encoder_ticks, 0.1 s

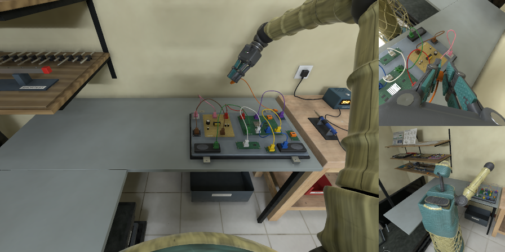R joints 132 29 6 67 10 -84 58, 840 -401 1113, -16 61 -78, 97 26 0, 15. Torso joints 633. Base. Head -12 42. Camera 132 -19 1488, 72 -16 -67, -21 -98 0
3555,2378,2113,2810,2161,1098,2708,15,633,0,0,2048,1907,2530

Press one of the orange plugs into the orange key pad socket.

3628,2362,2067,2851,2052,1083,2629,0,633,0,0,2048,1907,2530
